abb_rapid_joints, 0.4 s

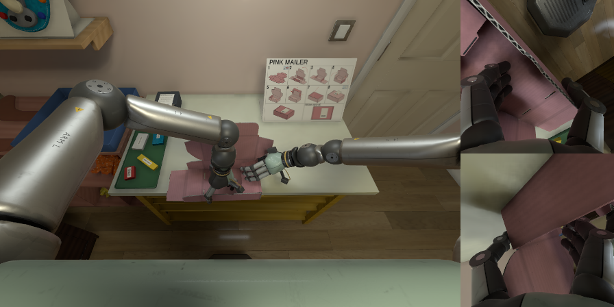R joints 80 50 -124 102 -5 10 -3, 511 -88 65, 20 75 -63, -81 49 32, 84, tips 0 -51 145, 23 52 146, 0 51 146, -23 50 146. L joints 84 9 -115 95 -71 -2 133, 414 42 27, -11 10 -99, -72 68 15, 87, tips 0 52 145, 23 -51 146, 0 -53 146, -23 -52 146. Torso joints 794. Base. Head 0 55. Camera 124 -1 710, 57 0 -82, 0 -100 0
T_ROB_R: MoveAbsJ [80.2,49.6,-124.5,102.0,-4.7,9.8,-3.5], vmax, fine, tool0;
T_ROB_R: g_MoveTo 83.7;
T_ROB_R: Set_thumb [0.0,-50.9,145.1];
T_ROB_R: Set_index [23.0,51.8,146.4];
T_ROB_R: Set_middle [0.0,50.5,146.5];
T_ROB_R: Set_ring [-23.0,50.2,146.5];
T_ROB_L: MoveAbsJ [84.1,9.0,-115.3,94.8,-70.5,-2.3,132.6], vmax, fine, tool0;
T_ROB_L: g_MoveTo 86.9;
T_ROB_L: Set_thumb [0.0,52.0,144.9];
T_ROB_L: Set_index [23.0,-51.1,146.0];
T_ROB_L: Set_middle [0.0,-52.6,145.8];
T_ROB_L: Set_ring [-23.0,-52.2,145.9];
Set_torso [794.1];
Set_base [0.0,0.0,0.0];
Set_head [-0.1,55.0];

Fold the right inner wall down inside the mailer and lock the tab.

T_ROB_R: MoveAbsJ [85.5,46.1,-123.2,106.0,-18.5,-3.4,10.8], vmax, fine, tool0;
T_ROB_R: g_MoveTo 84.9;
T_ROB_R: Set_thumb [0.0,-51.4,145.6];
T_ROB_R: Set_index [23.0,49.0,147.3];
T_ROB_R: Set_middle [0.0,50.3,146.4];
T_ROB_R: Set_ring [-23.0,50.5,146.5];
T_ROB_L: MoveAbsJ [82.7,6.4,-116.7,90.0,-72.0,1.2,130.3], vmax, fine, tool0;
T_ROB_L: g_MoveTo 68.5;
T_ROB_L: Set_thumb [0.0,47.1,144.8];
T_ROB_L: Set_index [23.0,-46.4,146.6];
T_ROB_L: Set_middle [0.0,-49.2,146.5];
T_ROB_L: Set_ring [-23.0,-47.6,146.5];
Set_torso [793.0];
Set_base [-0.1,0.0,0.0];
Set_head [-0.2,55.0];
